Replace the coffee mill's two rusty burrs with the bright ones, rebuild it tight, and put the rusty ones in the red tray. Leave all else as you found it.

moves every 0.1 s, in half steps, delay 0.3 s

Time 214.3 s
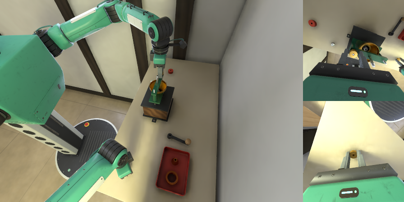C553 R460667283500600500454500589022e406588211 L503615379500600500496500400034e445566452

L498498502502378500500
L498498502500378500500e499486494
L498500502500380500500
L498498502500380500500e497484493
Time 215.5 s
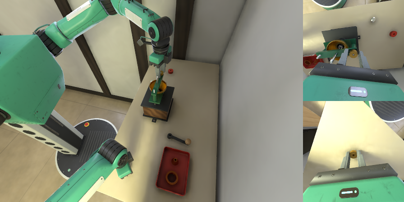C553 R460667283500600500454500589022e406588211 L503614379500600500547500588034e443556450

L498498502500378500500
L498498502502378500500e494478487
L498500502500378500500
L498498502500380498500e494476485
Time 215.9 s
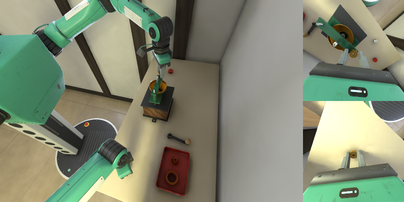C553 R460667283500600500454500589022e406588211 L503615379500600500450500587034e441550448

L498498502502380498500
L498496502502378500500e494474479
L498498502500394500466
L498498502500480500500
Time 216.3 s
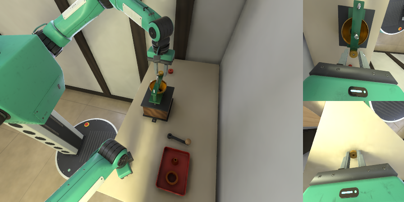C553 R460667283500600500454500589022e406588211 L503615379500600500403500526034e440546447

L498500500498570500500e509520506
L498500502498612500500
L498500502498620500500e512530510
L498500500498622500500
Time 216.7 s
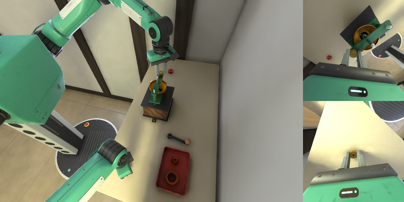C553 R460667283500600500454500589022e406588211 L503614379500600500403500475022e439543445

L498500500498622500500e511530506
L498500500498622500500
L498500500498622500500e509528506
L498500502498622502500
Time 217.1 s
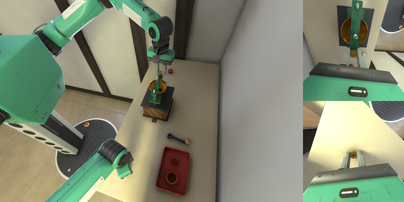C553 R460667283500600500454500589022e406588211 L503614379500600500413500550022e441548448

L498500502498620500500e510526504
L498500502498622500500
L496500501498622500500e510524502
L498500502498622500500
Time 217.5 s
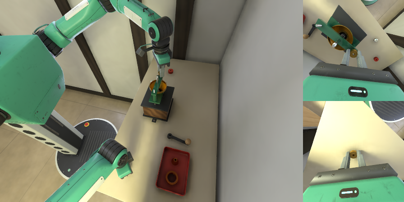C553 R460667283500600500454500589022e406588211 L503615379500600500496500600022e442554450

L498500502498620500500e508520499
L498500502498620502500
L498500502498620502500e506520501
L498500502498622502500
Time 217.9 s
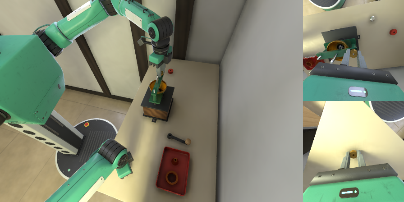C553 R460667283500600500454500589022e406588211 L503615379500600500576499565022e444558451

L498500502498622500500e506518499
L498500502498622500500
L498500502498622502500e507518497
L498500502498620502500
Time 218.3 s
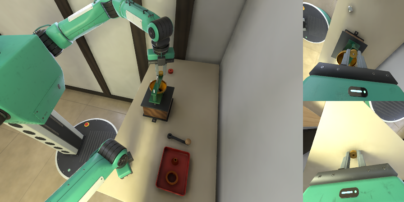C553 R460667283500600500454500589022e406588211 L503615379500600500600500493022e444561451

L498500502498620500500e507518497
L498500502498622500500
L498500502498622500500e505512497
L498500500498620500500
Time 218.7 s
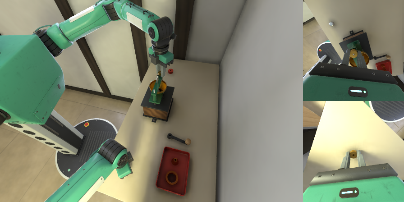C553 R460667283500600500454500589022e406588211 L503615379500600500557500418022e445564452

L498500500498614500500
L498500500498572500500
L498500500498528500500
hold
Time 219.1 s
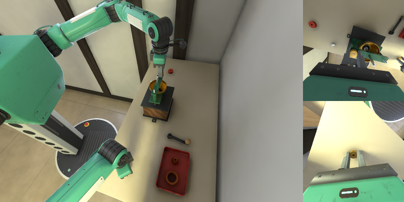C553 R460667283500600500454500589022e406588211 L503615379500600500472500404022e446567452

hold
R498484502 L498500500498452500512e501492496
R499462504500498500500 L498500500500402500500
R502430513500496500500 L498498502500382500500e499488496
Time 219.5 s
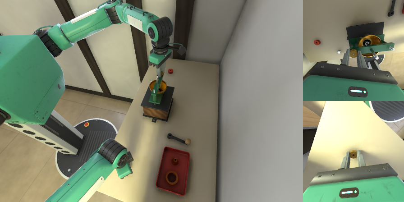C553 R460667283500600500454500589022e406588211 L503615379500600501442501418022e446569452

R502406525500492500500 L498496502500382500500
R504394545498484500500 L497496504500382500500e499488496
R510394563498480500500 L498498502500382500500
R512396571500478500500 L500498502500382498500e499486494
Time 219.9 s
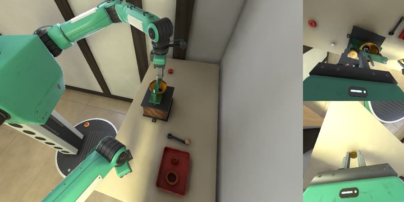C553 R461657284500600500452500588022e406583211 L503615379500600500506500400034e445566452

R511400569500478500500 L498500502500380500500
R506412558500480500500e537458545 L496498501500382500500
R506430548500484500500e528462537 L498498502502382500500
R504452533500490500500 L498496500502382500500
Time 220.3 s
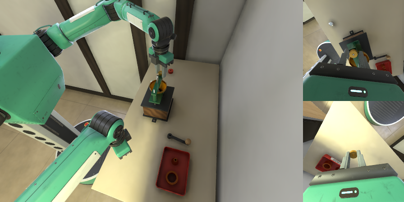C553 R463637295500600500442500581022e413576217 L503615379500600500574500432034e445564452

R501470520500494500500 L498498500500382500500e497484493
R499486508 L498500502500382500500
L498498502502380500500e497484491
R498498500 L498498500502382500500
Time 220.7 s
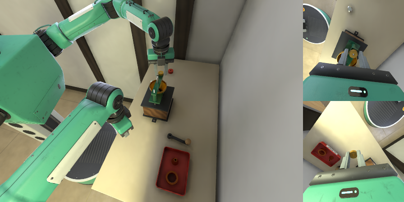C553 R465622306500600500432500574022e419568225 L503615379500600500599500513034e444561451

L498498500500382500500e498482489
L498498502500382500500
L498496502500382500500e498482489
L496498499500382500500
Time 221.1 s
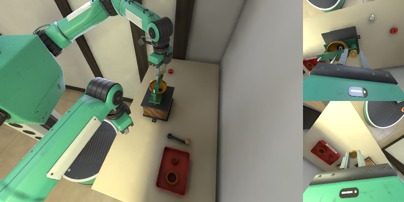C553 R465620307500600500431500573022e419567226 L503615379500600500553500585034e443557451

L498498500502382500500e496480487
L498498502502380500500
L498496502502382498500e496480487
L498498502500382498500
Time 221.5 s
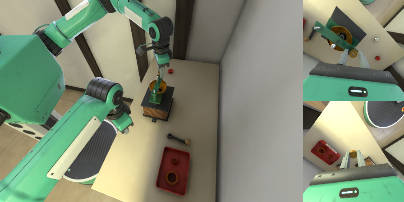C553 R465620307500600500431500573022e419567226 L503615379500600500469500595034e442552450

L498498502500382500500e494478485
L498500500500382500500
L498498500500396500466e495478481
L498498502500480500500
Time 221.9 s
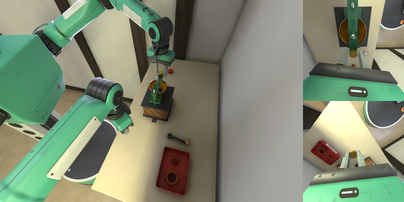C553 R465620307500600500431500573022e419567226 L503615379500600500407500537034e441548448

L498496502500570500500
L498498502498614500500e512530510
L498498502498620500500
L498498502498622500500e511528506
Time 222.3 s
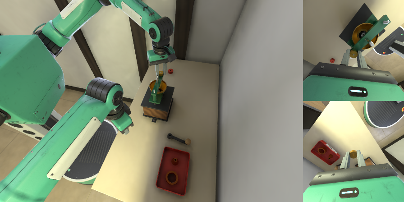C553 R465620307500600500431500573022e419567226 L503615379500600500402500480022e439544445

L498498502498622500500
L498498502498622500500e511528504
L498498502498620500500
L498498502498622500500e510526504
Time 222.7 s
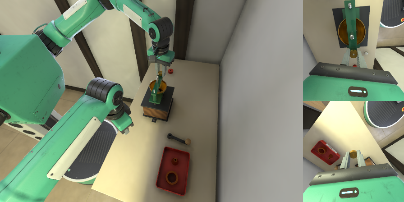C553 R465621307500600500431500573022e419567226 L503615379500600500421500561022e441549448

L498498502498622500500
L498498502498622500500e508522501
L498498502498620500500
L498498500498620502500e506522501
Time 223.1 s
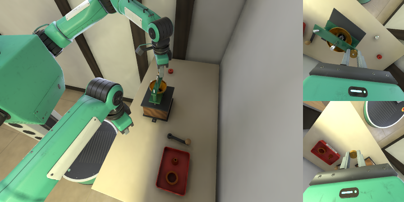C553 R465620307500600500432500573022e419567226 L503615379500600500509500600022e443555450

L498498502498622502500
L498498502498622502500e506520501
L498498502498620502500
L498498502498622502500e506520499
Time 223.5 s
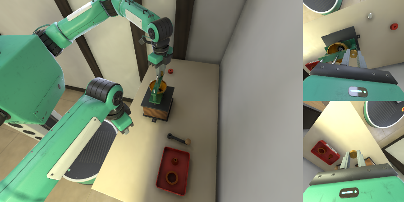C553 R465621307500600500431500573022e419567226 L503615379500600501577499564022e444558451

L498498502498622502500
L498498500498622500500e507516495
L498498500498622500500
L498498500498622500500e507516495
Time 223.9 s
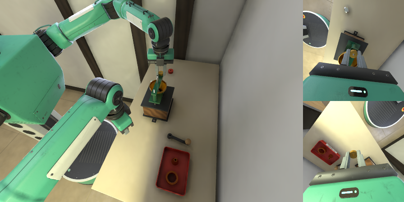C553 R465620307500600500431500573022e419567226 L503615379500600500598500480022e444562452

L498498502498622502500
L498498502498622502500e505514497
L498498502498622500500
L498498500498620500500e505514497
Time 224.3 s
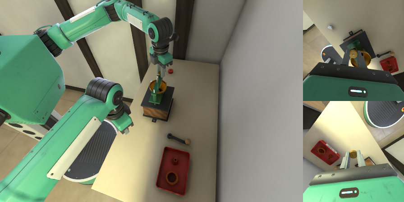C553 R465620307500600500431500573022e419567226 L503615379500600500535500406022e445566452

L498498500498604500512
L498498500498522500500
L498498500500432500500e498494498
L498498502500388500500
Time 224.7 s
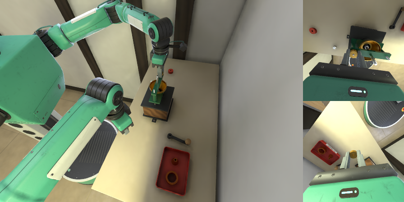C553 R465620307500600500431500573022e419567226 L503615379500600501459500409022e446568452

L496498501500380500500e499488496
L498498500500378500500
L498498500500378500500e499488496
L498498500502378500500
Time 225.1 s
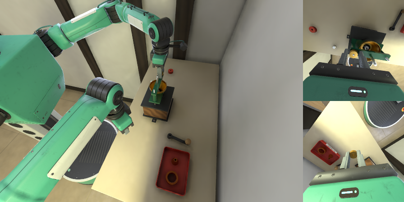C553 R465621307500600500431500573022e419567226 L503615379500600500494500400034e445567452

L498498502502378500500e499486494
L498498500502380500500
L498498502500380500500e499486494
L496500501500380500500
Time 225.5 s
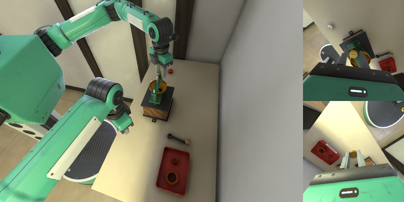C553 R465620307500600500432500573022e419567226 L503615379500600500567500425034e445565452

L498498502502378500500
L498496502502378500500e497484491
L498496500502378500500
L498498502500380500500e497482491
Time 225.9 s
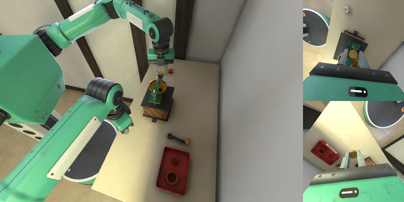C553 R465620307500600500431500573022e419567226 L503615379500600500599500516034e444561452

L498500502500378498500
L498498502502378500500
L496498499500380500500e498482487
L498498500500378500500
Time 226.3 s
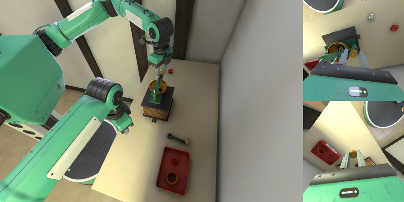C553 R465620307500600500431500573022e419567226 L503615379500600500558500581034e443557451

L498496500500378500500e496478487
L498498502502380500500
L498498502502378500500
L498498502500378500500e496480487
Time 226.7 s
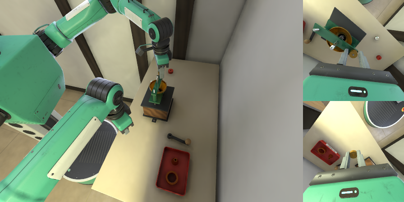C553 R465621307500600500431500573022e419567226 L503615379500600500473500596034e442553450

L498498502500380498500
L496498501502378498500e493474483
L496498499500386500500
L498496500500428500500
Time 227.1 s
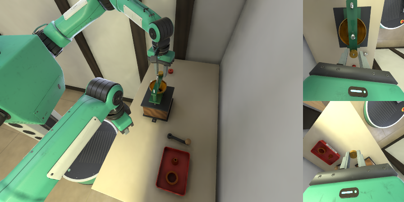C553 R465620307500600500431500573022e419567226 L503615379500600500404500528034e440547447

L500498502500472500500
hold
L498498502
L496498501500510500466
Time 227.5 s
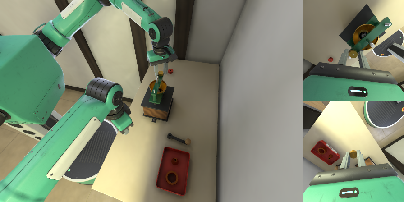C553 R465620307500600500431500573022e419567226 L503615379500600500406500466034e439544445

L496498501500550500500e506510499
L498498502500594500500
L498498502498616500500e511528508
L498498500498618500500
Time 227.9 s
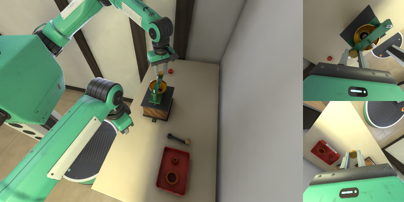C553 R465620307500600500431500573022e419567226 L503615379500600500405500470023e439544446

L498498500500618500500e511528506
L498498500498618500500
L498498502498620500500e510524504
L498498502498620500500
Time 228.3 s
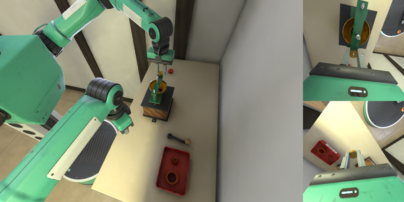C553 R465621307500600500431500573022e419567226 L503615379500600500409500541023e441548448

L498498502500620500500
L498498502500620500500e508522501
L498498502498620500500
L496498501498618500500e508522501
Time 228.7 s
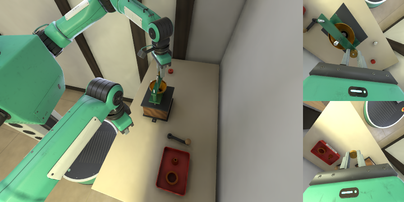C553 R465621307500600500432500573022e419567226 L503615379500600500473500596023e442553450

L498498502498618500500
L498500502500620500500e506520499
L498500502498620500500
L498500502498618500500e506518499
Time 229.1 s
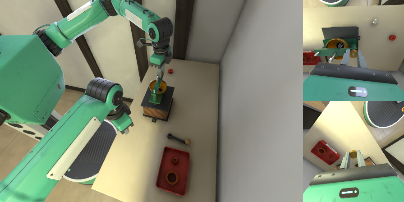C553 R465620307500600500431500573022e419567226 L503615379500600500565500576022e444559451

L498500502498618500500
L498500502500618500500e507518497
L498500502500620500500
L498500500500620500500e505514497
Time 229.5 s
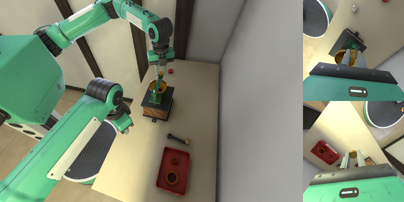C553 R465620307500600500431500573022e419567226 L503615379500600500600500508022e444561452

L498500502498618500500
L498500500498618502500e505514497
L498500502500620500500
L498500502500620500500e505514495
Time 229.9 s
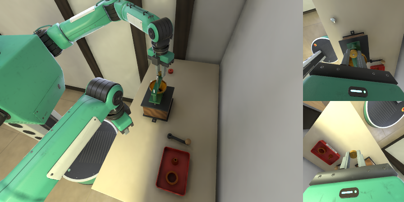C553 R465620307500600500431500573022e419567226 L503615379500600500562500421022e445565452

L498500500498620500500
L498500500498604500511e505512495
L498500500498524500500
L498500502500436500500
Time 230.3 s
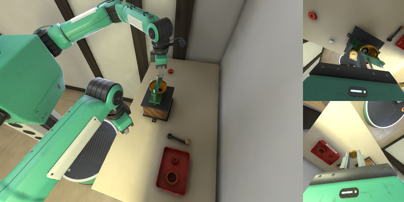C553 R465621307500600500431500573022e419567226 L503615379500600500479500402022e446568452

L498498502500394500500e501494496
L498498500500384500500
L498498500500384500500e499486494
L498498502502384500500
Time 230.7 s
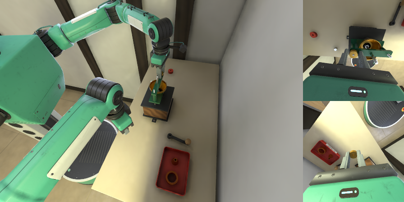C553 R465620307500600500431500573022e419567226 L503616379500600500470500405033e446568452

L498498502502384500500e499488494
L498498500500386500500
L498498502500386498500e501490494
L498498502502384500500e497482493
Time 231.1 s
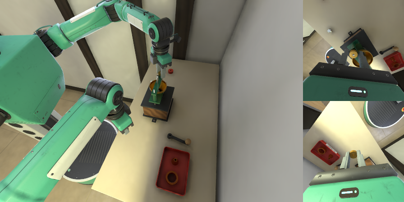C553 R465621307500600500431500573022e419567226 L503615379500600500553500415033e445565452

L498498502502384500500
L498498500500384500500
L498498500500384500500e499488494
L500498500500400500490
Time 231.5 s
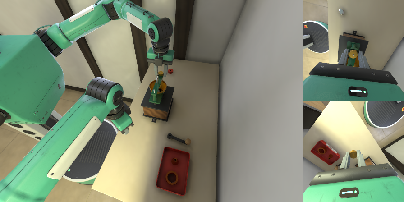C553 R465620307500600500431500573022e419567226 L503616379500600500600500494033e444561452

L505496493498478498490
L503502492498564500473e505512495
L498500500498606500500e504514499
L497498504498594498500
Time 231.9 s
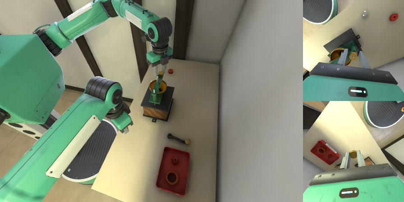C553 R465620307500600500431500573022e419567226 L502615380500600500578500562026e444560451

L498498502500550500500
L498498502500514500500
hold
hold
